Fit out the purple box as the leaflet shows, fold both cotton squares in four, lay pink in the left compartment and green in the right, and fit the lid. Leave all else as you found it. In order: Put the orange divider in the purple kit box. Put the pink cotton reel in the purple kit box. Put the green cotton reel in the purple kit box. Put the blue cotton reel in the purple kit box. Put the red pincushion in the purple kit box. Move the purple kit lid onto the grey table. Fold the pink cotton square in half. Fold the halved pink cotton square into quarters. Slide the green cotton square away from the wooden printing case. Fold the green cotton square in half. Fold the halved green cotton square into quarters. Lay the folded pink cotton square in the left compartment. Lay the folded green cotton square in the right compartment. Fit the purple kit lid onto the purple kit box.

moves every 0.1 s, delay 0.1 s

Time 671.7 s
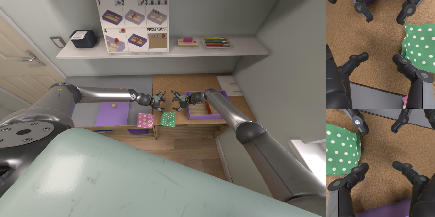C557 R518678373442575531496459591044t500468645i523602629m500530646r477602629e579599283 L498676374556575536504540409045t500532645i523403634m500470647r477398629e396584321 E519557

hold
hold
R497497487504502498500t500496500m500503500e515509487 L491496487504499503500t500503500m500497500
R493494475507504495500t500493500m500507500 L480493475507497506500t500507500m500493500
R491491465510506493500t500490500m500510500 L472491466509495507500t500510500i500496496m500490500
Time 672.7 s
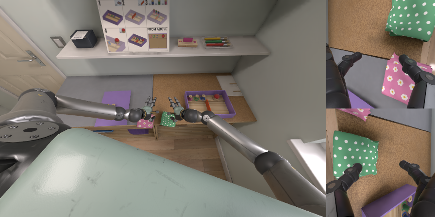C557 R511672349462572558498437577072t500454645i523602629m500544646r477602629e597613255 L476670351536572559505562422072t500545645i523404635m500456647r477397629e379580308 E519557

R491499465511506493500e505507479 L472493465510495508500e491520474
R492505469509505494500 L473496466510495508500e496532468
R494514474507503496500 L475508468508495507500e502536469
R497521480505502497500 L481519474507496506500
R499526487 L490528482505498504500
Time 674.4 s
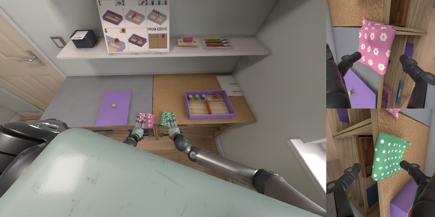C557 R507689330475565571497426567073t500453645i523602629m500545646r477602629e593620246 L461688330520566573503574433073t500546645i523404635m500455647r477397629e383603290 E519557

hold
hold
hold
R500512500 L501512501
R499524503 L502524504
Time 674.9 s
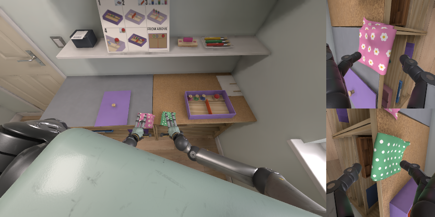C557 R507691331475565571497426567073t500453645i523602629m500545646r477602629e592620246 L461690331520565573503574433073t500546645i523404635m500455647r477397629e383604291 E519557

R498524509 L502524510e511507505
R498516515 L501517515
R499507517 L501507517500500500500
R499499517 L500499517
R500493515 L499493516
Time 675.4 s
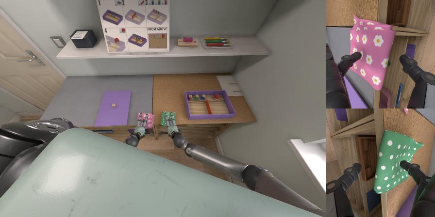C557 R506699339475565571497426567073t500453645i523602629m500545646r477602629e585622249 L462698339520565573503574433073t500546645i523404635m500455647r477397629e386605293 E519557

R500492512 L499491513
R500494507 L500494507
hold
hold
hold
R501499498t500502500m500498500 L501498497t500499500i500494494m500502500
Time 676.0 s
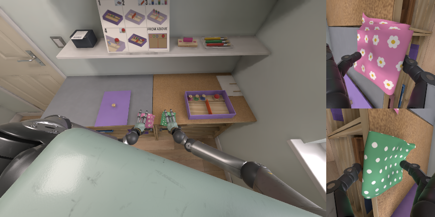C557 R506697343475565571497426567073t500453645i523602629m500545646r477602629e585622251 L461696343520565573503574433073t500546645i523404635m500455647r477397629e385603294 E519557

R501499497t500505500m500495500 L501498496t500495500m500505500
R501499496e502498502 L501499496
R501499496t500504500m500495500 L501499496m500505500
R501498496t500504500m500495500 L501499496t500496500m500505500
Rt500505500m500495500 L500499496t500495500m500505500
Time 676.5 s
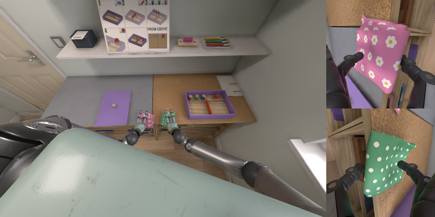C557 R506697341475565571497426567063t500458645i523602629m500539646r477602629e586621251 L461695341520565573503574433063t500542645i523402633m500461647r477397629e385603294 E519557

R501499496m500495500 L500499497m500505500
R500499496t500505500m500495500 L500498497t500495500m500505500
R500499496t500505500m500495500 L501498496t500495500m500505500
R501499497t500505500m500495500 L501499496t500495500m500505500
R501499496t500505500m500495500 L501499497t500495500m500505500
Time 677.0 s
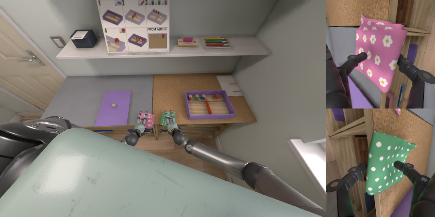C557 R506696340475565571497426567051t500464645i523602629m500532647r477602629e586621251 L461695340520565573503574433051t500536645i523402633m500468647r477397629e385603293 E519557

R500499496t500505500m500495500 L501499497t500495500m500505500
R500499496t500505500m500495500 L500499496t500495500m500506500
R501499496t500505500m500495500 L500499496t500494500m500505500
Rt500506500m500495500 L501499496t500494500m500505500
R500500497t500506500m500495500 L501499496t500494500m500506500
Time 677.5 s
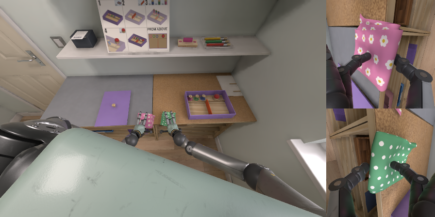C557 R506696339475565571497426567037t500470645i523602629m500525647r477602629e587621250 L461695339520565573503574433037t500529645i523402633m500475647r477397629e385604293 E519557

R500500496t500506500m500495500 L501500496t500494500m500506500
R500499496t500506500m500495500 L501500496t500494500m500506500
R501499496t500506500m500495500 L501499496t500494500m500506500
R501500496t500506500m500495500 L500499496t500494500m500506500
R501500496t500506500m500495500 L500500496t500494500m500506500
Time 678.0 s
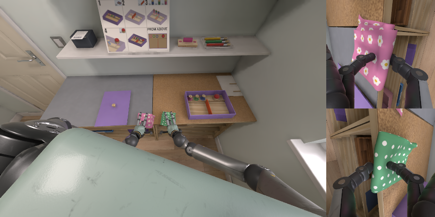C557 R506697337475565571497426567020t500480645i523602629m500517647r477602629e587622249 L461695337520565573503574433018t500520645i523402633m500484647r477397629e385604292 E519557

R500500496t500506500m500495500 L501500496t500494500m500506500
R501500496t500506500m500495500 L501499497t500494500m500506500
R501500496t500506500m500495500 L501499497t500494500m500506500
Rt500506500m500495500 Lt500494500m500506500
Rt500506500m500495500 Lt500494500m500506500
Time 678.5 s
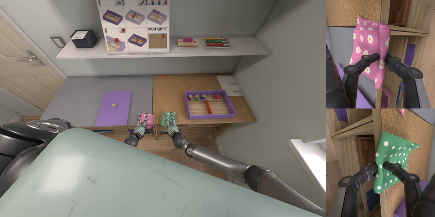C557 R506697336475565571497426567005t500488645i523602629m500510647r477602629e588622248 L462695336520565573503574433004t500513645i523402633m500491648r477397629e385605292 E519557

Rt500506500m500495500 Lt500494500m500508499
Rt500506500m500494500 Lt500493499m500503498
Rt500506499m500493499 Lt500493499m500503498
R500497500t500507499m500492499 L500499499t500492499
R501488499t500506497m500491496 L500489499t500495498i500496496m500511496r500501501
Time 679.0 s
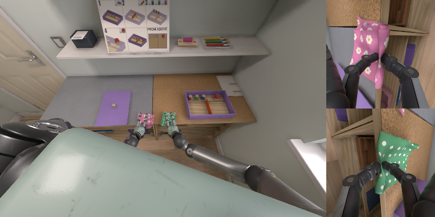C557 R506697336475565571497426567000t500491647i523602629m500509649r477602629e588622248 L462695336520565573503574433000t500507646i523402633m500490648r477397629e385605292 E519557

R501479499t500511495i500496504m500485493r500496504 L500478499t500492495i500498499m500518492r500505504e494490505
R500473499t500515493i500494505m500478489r500494505 L501472500t500488493i500502502m500524489r500506505e491487507
R499470501498500500500t500516493i500494505r500494505 L501471501498500500500i500505504r500506505
R500467505494500500500i500494505r500494505e509492508 L500468506494500500500t500487494i500507505r500506505
R500465508491500499500i500494505r500494505e505492511 L501465509491500499500i500506504r500506505
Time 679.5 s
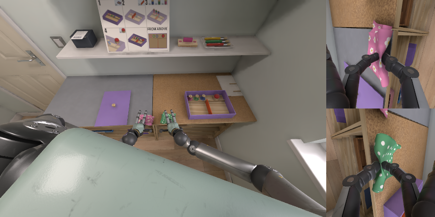C557 R506682337475568569497429570000t500491647i523596634m500508648r477596634e593619250 L461681337520569570503571430000t500508646i523406637m500491648r477404635e379596295 E519557

R500469509491500499500i500493505r500493505e498496509 L501469510491500499500i500504503r500507505e482461513
R499474508491500500500e490504504 L500474508491500500500i500506504r500507504e485463511
R500477507491500500500e483508502 L500477507491500500500r500506504e487465507
R501477507491500500500i500495503r500496503 L500477507491500499500i500502501r500506504e489469505
R500477507492500499500i500495503r500495503 L500478506492500499500i500501500r500506504e494474507
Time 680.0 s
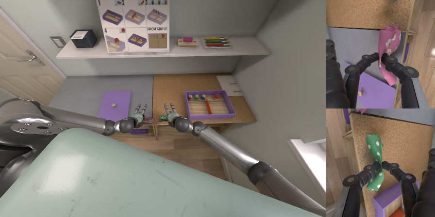C557 R506670341475578557497440580000t500491647i523589640m500509648r477589640e590619251 L462668341521578559503560420000t500508646i523413642m500491648r477413641e373580299 E519557

R500479506492500499500i500495503r500496502 L499478506492500500500i500501500r500503502e498481508
R500478507491500499500i500496502r500499500 L499477508491499500500i500503502e502487510
R501476508490500499500r500499500 L498476509489499500500i500505502r500499499e505488514
R500474509490500499500i500498501r500497502e461489536 L499475509489499500500i500504502r500498499
R500483505493499499500i500497501r500495502 L499483506493499500500i500502501r500499499
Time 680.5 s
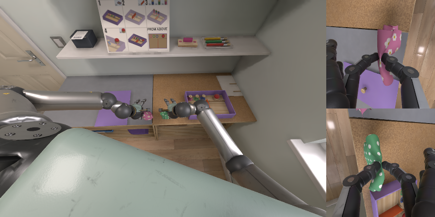C557 R506656346476587543497455589000t500491647i523583643m500508648r477584642e569621263 L461655346521587545504545411000t500508646i523418644m500491648r477416643e372569305 E519557

Li500503501
R500499498499500500500r500498501 Lr500500499
Ri500497501r500497501 Lr500502501
Li500502501r500504502
Lr500505502
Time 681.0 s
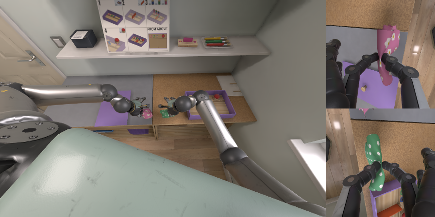C557 R506655347476588540497458591000t500491647i523579645m500509648r477579645e567619266 L461653347521588543504543410000t500508646i523422645m500491648r477416643e372568305 E519557

R500500499 Lr500503501
Lr500503501
hold
hold
hold
hold
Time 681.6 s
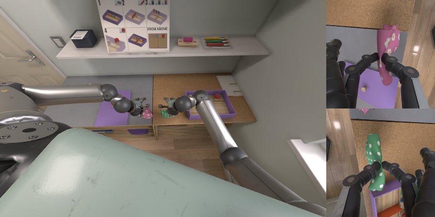C557 R506655346476588540496458591000t500491647i523578645m500509648r477577645e567619266 L461653347521588542504543410000t500508646i523423645m500491648r477422645e373568305 E519557

hold
hold
hold
hold
hold
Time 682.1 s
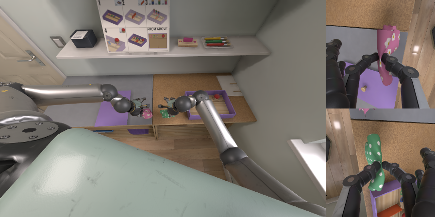C557 R506655346476588540496458591000t500491647i523578645m500509648r477577645e567619266 L461653347521588542504543410000t500508646i523423645m500491648r477422645e373568305 E519557

hold
hold
hold
hold
hold
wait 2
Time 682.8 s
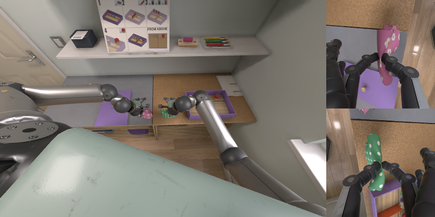C557 R506655346476588540496458591000t500491647i523578645m500509648r477577645e567619266 L461653347521588542504543410000t500508646i523423645m500491648r477422645e373568305 E519557

hold
hold
hold
hold
hold
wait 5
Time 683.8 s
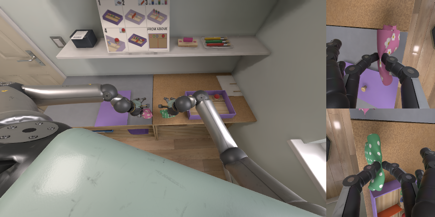C557 R506655346476588540496458591000t500491647i523578645m500509648r477577645e567619266 L461653347521588542504543410000t500508646i523423645m500491648r477422645e373568305 E519557

hold
hold
hold
hold
hold
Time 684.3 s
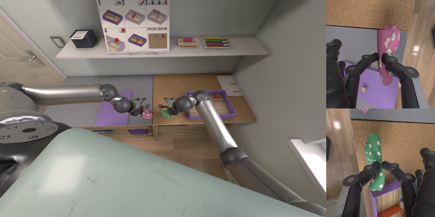C557 R506655346476588540496458591000t500491647i523578645m500509648r477577645e567619266 L461653347521588542504543410000t500508646i523423645m500491648r477422645e373568305 E519557

hold
hold
hold
hold
hold
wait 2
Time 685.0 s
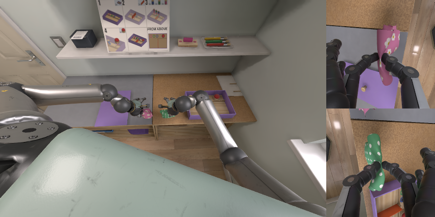C557 R506655346476588540496458591000t500491647i523578645m500509648r477577645e567619266 L461653347521588542504543410000t500508646i523423645m500491648r477422645e373568305 E519557

hold
hold
hold
R513493499499501500500e520487512 L514494501499501500500
R527487500e544471522 L528489503498502500500
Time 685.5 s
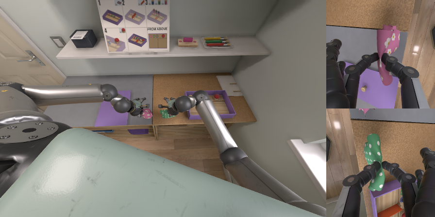C557 R508654346476588540497458591000t500491647i523578645m500509648r477577645e571617268 L464653347522588542504542409000t500508646i523423645m500491648r477422645e375569308 E519557

R539484502498502500500e553463521 L538487505498502501500
R545485502497503500500e550462516 L542487506498502501500
R545487502497503500500e546463509 L544488506497502501500
R545489501497502500500e544464503 L544491505497503500500
R546492502497502501500e543464498 L545494505498503500500e546499530
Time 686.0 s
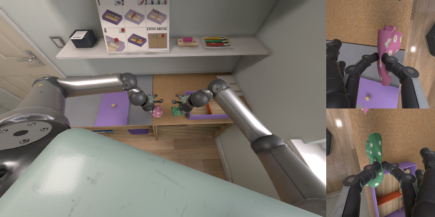C557 R529647348478590538501462592000t500491647i523578645m500509648r477577645e596598273 L485647350523590536499538407000t500508646i523423645m500491648r477422645e395577324 E519557

R547497502497503501500e540465494 L546498505497502500500e548491530
R549499502497503500500e536464492 L547498506497502500500e548490526
R550499502497503500500e532464491 L548499506497503500500e547496520
R548498502497503501500e526470490 L547499506498503500500
R547498502497503501500 L546499506498503500500
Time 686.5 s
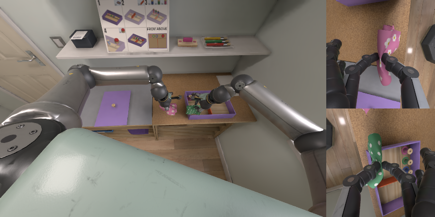C557 R553646349480592534506466594000t500491647i523578645m500509648r477577645e613582270 L508646353524592531495533406000t500508646i523423645m500491648r477422645e415574335 E519557

R547499502497502500500 L545499506498503500500
R547499502497502500500 L545499506498503500500
R547499503497503500500 L546498506497503500500
R546499503497503500500 L546498506497503500500
R547499503497503500500 L546499506498503500500
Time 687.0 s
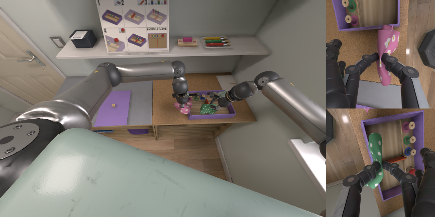C557 R581646351480594529511472595000t500491647i523578645m500508648r477577645e621575262 L536646357525594524488527405000t500508646i523423645m500491648r477422645e445574339 E519557

R545499502498503500500 L544500505498502499500e544494497
R539498501498503500500 L539499505498502499500
R532498501498502499500 L530498504498502500500
R517498500499501499500 L516498502
hold
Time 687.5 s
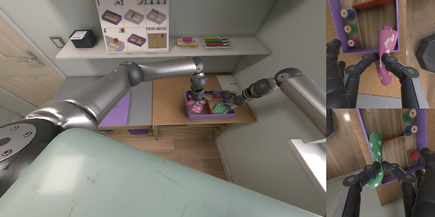C557 R600646352481595527515476596000t500491647i523578645m500508648r477577645e623571261 L554646360525595519485523404000t500508646i523423645m500491648r477422645e463571337 E519557

L497499499501500499500
R497499500
hold
hold
hold
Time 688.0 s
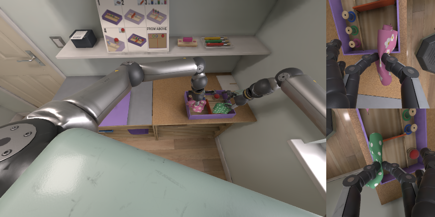C557 R600646352482595527515476596000t500491647i523578645m500508648r477577645e623571261 L555646360526595520485524404000t500508646i523423645m500491648r477422645e463571337 E519557

L498499499
hold
hold
hold
hold
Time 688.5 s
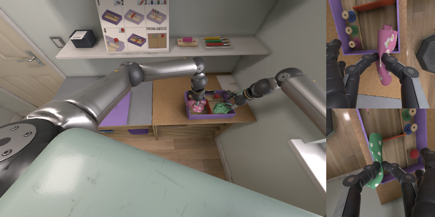C557 R600646352482595527515476596000t500491647i523578645m500508648r477577645e623571261 L554646360526595520485524404000t500508646i523423645m500491648r477422645e463571337 E519557

hold
B501498501
B506490507
B514478517
B523466526
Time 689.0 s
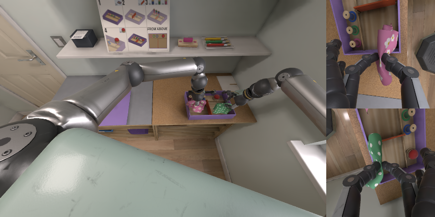C557 R601645353482595527515475596000t500491647i523578645m500508648r477577645e626571262 L555646360526594520485525404000t500508646i523423645m500491648r477422645e465572338 E519557

B529458532
B532453535
B532452536
B529457534
B525463529
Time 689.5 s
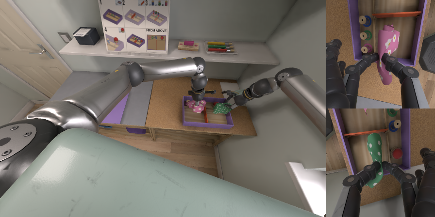C557 R600647352481595527515476596000t500491647i523578645m500508648r477577645e621571261 L554646360525595520485524404000t500508646i523423645m500491648r477422645e461571336 E519557

B518473521
B510486511
hold
hold
hold
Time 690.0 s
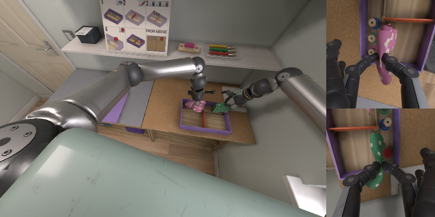C557 R599646352482595527515476596000t500491647i523578645m500508648r477577645e623571261 L553646359526595520485524404000t500508646i523423645m500491648r477422645e461571336 E519557

L500499499
L502500500
hold
hold
hold
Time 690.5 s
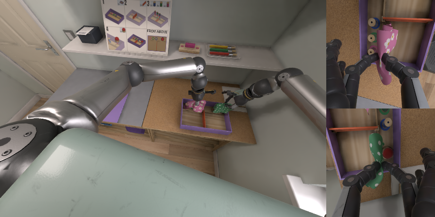C557 R600646352482595527515476596000t500491647i523578645m500508648r477577645e623571261 L554646360526595520485524404000t500508646i523423645m500491648r477422645e462571336 E519557

R497497498
hold
hold
hold
R499500500
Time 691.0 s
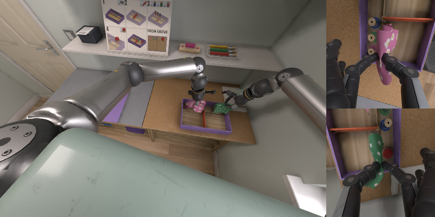C557 R600646352482595527515476596000t500491647i523578645m500508648r477577645e623571261 L554646360526595520485524404000t500508646i523423645m500491648r477422645e462571337 E519557

hold
hold
hold
hold
hold
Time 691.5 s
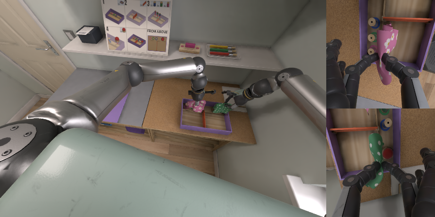C557 R600646352482595527515476596000t500491647i523578645m500508648r477577645e623571261 L554646360526595520485524404000t500508646i523423645m500491648r477422645e462571337 E519557

hold
hold
hold
hold
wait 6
R498510502501500500500 L500510502502500500500
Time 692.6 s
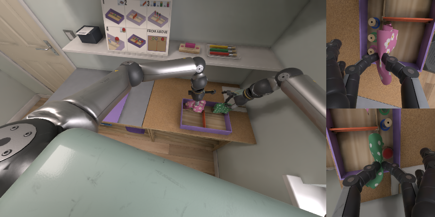C557 R600646352482595527515476596000t500491647i523578645m500508648r477577645e623571261 L554646360526595520485524404000t500508646i523423645m500491648r477422645e462571337 E519557

R497521505503500500500 L502522506504500499500
R497527506503500499500 L502528508505500499500
R497527506504500499500 L502528508505500499500
R496526505 L502527506504500499500
R497525503503500500500 L501526504504500499500
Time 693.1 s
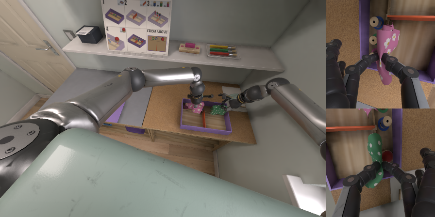C557 R599660356482593531515471595000t500491647i523578645m500508648r477577645e620578261 L556660364526593527485532406000t500508646i523423645m500491648r477422645e464578334 E519557

R497521500 L500522501503500499500
R498517495 L499519497
R497512492499500500500 L498514492500500499500e503505497
R497510488498500500500 L496511488498500500500
R497508486497500500500 L496506486497500500500
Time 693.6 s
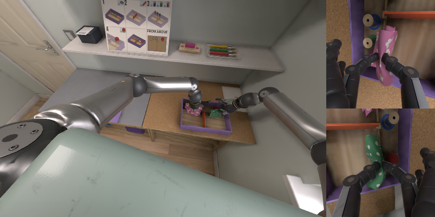C557 R599670353482593531515471595000t500491647i523578645m500509648r477577645e619582260 L556670362527592528485533407000t500508646i523423645m500491648r477422645e464583332 E519557

R497507484497500500500 L496504484496500500500
R497506484496500500500 L497503484495500500500
R497508485495500501500 L496505483494500501500
R496509487495500501500 L497506483494500501500
R497510488494500500500 L497507485493500501500
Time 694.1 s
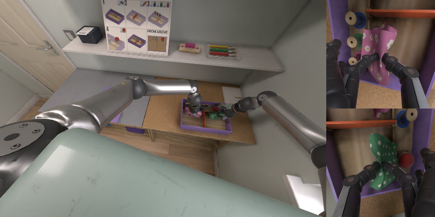C557 R598674346481595524515479597000t500491647i523578645m500508648r477577645e619584258 L555674353526595519485524404000t500508646i523423645m500491648r477422645e464586331 E519557

R498510489494500500500 L497509487493500501500
R497511490494500501500 L497510487493500501500
R497512490494500501500 L497511488493500501500
R497511491494500501500 L497511489492500501500
R498511493493500501500 L497512491492500501500
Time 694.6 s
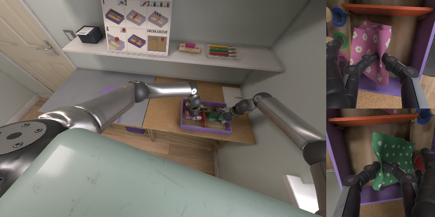C557 R597681340479597513516490598000t500491647i523578645m500508648r477577645e616586262 L554680347524597506485510402000t500508646i523423645m500491648r477422645e466589328 E519557

R498512494493500501500 L497513493493500501500
R498512494493500501500 L498513494493500501500
R498511494494500500500 L498511494494500501500
R498506496496500500500 L498506496497500500500
hold
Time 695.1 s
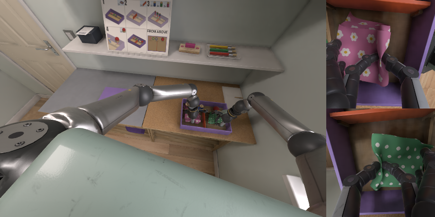C557 R596688337477597502516502599000t500491647i523578645m500508648r477577645e610587269 L554686343522597495484499401000t500509646i523423645m500491648r477422645e471590325 E519557

L498499499
hold
R499499499
hold
hold
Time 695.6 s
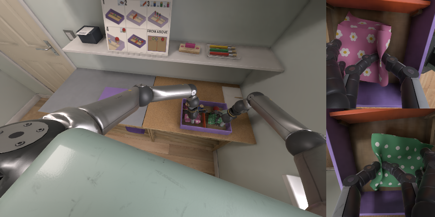C557 R596688337478597502516502599000t500491647i523578645m500508648r477577645e609587270 L554686344522597495485499401000t500509646i523423645m500491648r477422645e470591325 E519557

L498499500
hold
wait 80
Rt500515493
Rt500511494i500504498m500483491r500504498 Lt500492495i500496498m500516492r500497499
Rt500497497i500514492m500499496r500514492 Lt500507498i500486492m500498497r500487493
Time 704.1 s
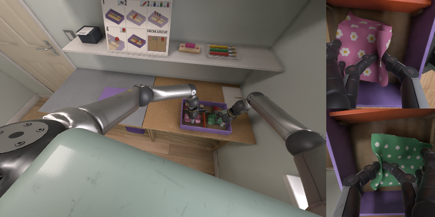C557 R596688337478597502516502599000t500491647i523578645m500509648r477577645e609587270 L553686344522597495485499401000t500509646i523423645m500491648r477422645e470591325 E519557

Rt500485498i500518490m500513498r500518490 Lt500520499i500481489m500482499r500482490
Rt500482499i500519488m500517499r500519488 Lt500523500i500483489m500477500r500484489
Rt500483500i500514490m500517500r500514490 Lt500519500i500487491m500479500r500488491
Rt500491500m500508500 Li500492493m500490500r500492493
Ri500503497
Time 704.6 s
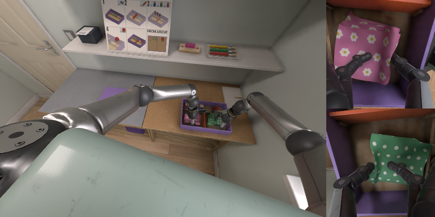C557 R596688337478597502516502599031t500475645i523601631m500524646r477601631e609587270 L553686344522597495485499401041t500530645i523401632m500471647r477401632e470591325 E519557

hold
Ri500501499
Ri500503497
hold
Ri500503497
hold
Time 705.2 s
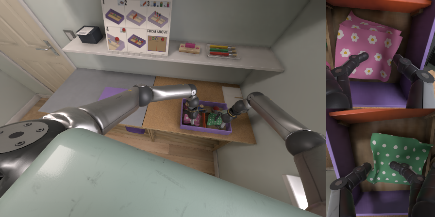C557 R596688337478597502516502599034t500473645i523601631m500525646r477602629e609587270 L553686344522597495485499401046t500533645i523398629m500469647r477398629e470591325 E519557

hold
R499493499 L498493499
R499487498 L498485498
R499479498 L499477499e499488508
R498473498 L499470498
R499467498e510485499 L498464499
